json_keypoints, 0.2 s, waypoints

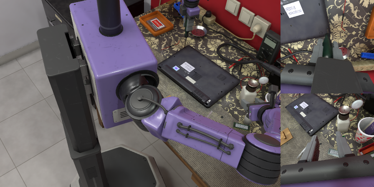R 511 -169 177, 20 79 -58, 97 -24 0, 42. L 497 336 159, 0 0 -100, 3 100 0, 23. Base. Camera -107 -685 1096, 21 59 -78, 94 -34 -1
{"right": {"points": [487.6, -264.1, 246.5, 481.3, -161.4, 177.4, 541.1, -176.2, 177.5]}, "left": {"points": [497.0, 336.0, 279.0, 497.7, 357.6, 159.0, 496.3, 314.4, 159.0]}, "base": [0.0, 0.0, 0.000]}

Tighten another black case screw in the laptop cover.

{"right": {"points": [488.0, -263.7, 246.5, 481.6, -161.1, 177.3, 541.5, -175.9, 177.3]}, "left": {"points": [496.5, 336.5, 276.8, 503.4, 343.7, 156.8, 489.6, 329.2, 156.8]}, "base": [0.1, 0.0, 0.000]}
